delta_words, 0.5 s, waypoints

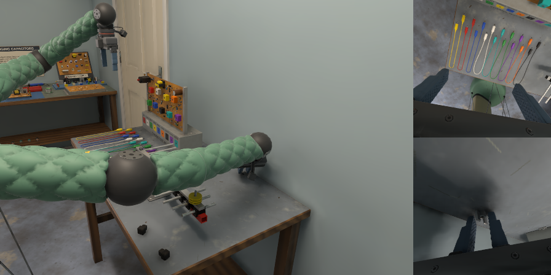R 164 558 1043, -11 79 61, -98 0 -18, 22. L -417 208 1316, 0 100 0, 61 0 -79, 110. Camera 577, 1 38 93, 100 -3 0

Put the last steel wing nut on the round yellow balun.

R left 1 up 9 near 11 close 22 L right 1 down 1 away 1 tipaway 0
